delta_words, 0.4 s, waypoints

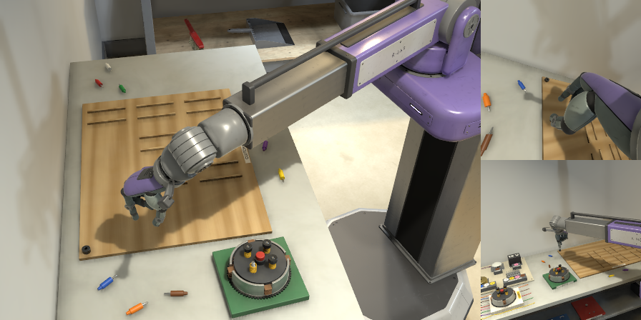R -188 861 788, 1 100 1, -93 1 36, 14, tips 15 25 122, 15 71 123, 7 36 86, -9 32 78, -19 32 70. Base. Camera 1847, 0 67 74, 100 0 0

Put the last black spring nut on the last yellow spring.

R left 120 down 20 away 20 ccw 30 tipleft 1t500499500i500500500m500500500r499500499l500500501 B500500500
